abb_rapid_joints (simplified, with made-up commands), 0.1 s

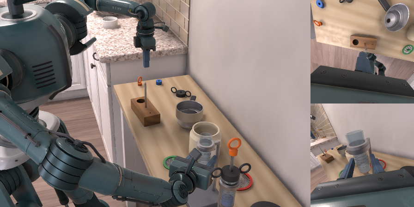R joints 77 20 -122 67 -138 -40 -142, 543 54 164, 17 97 -14, 98 -18 0, 46. L joints 91 119 -93 131 -92 88 -133, 215 469 232, 0 0 -100, 58 -82 0, 0. Torso joints 455. Base. Camera 687 -806 847, -28 82 -51, 95 32 0
T_ROB_R: MoveAbsJ [77.3,19.8,-121.5,67.0,-137.9,-40.2,-142.2], v10, fine, tool0;
T_ROB_R: g_MoveTo 46.3;
T_ROB_L: MoveAbsJ [90.8,119.1,-92.9,130.6,-91.7,88.4,-133.3], v10, fine, tool0;
T_ROB_L: g_MoveTo 0.0;
Set_torso [455.4];
Set_base [0.0,0.0,0.0];

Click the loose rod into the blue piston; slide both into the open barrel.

T_ROB_L: MoveAbsJ [90.7,119.1,-93.0,130.7,-91.8,88.2,-133.5], v10, fine, tool0;
Set_base [-0.3,0.1,0.0];
